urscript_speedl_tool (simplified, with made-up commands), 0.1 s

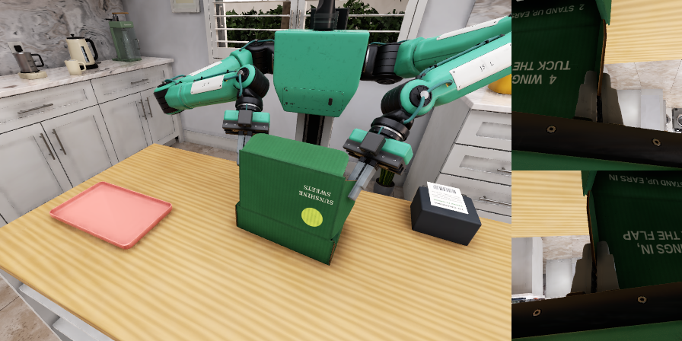R -32 291 504, -11 72 -68, 99 2 -13, 2. L 189 291 379, -52 73 -44, 63 -3 -78, 2. Base. Camera 471, 0 53 85, 100 0 0

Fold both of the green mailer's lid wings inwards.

right: speedl(in_tool([0.038, 0.041, -0.012, 0.65, -0.43, 0.65]), a=5)
right: rq_move(255)
left: speedl(in_tool([0.033, -0.042, -0.008, -0.64, -0.32, -0.69]), a=5)
left: rq_move(255)
set_base([0.000, 0.000, 0.00])
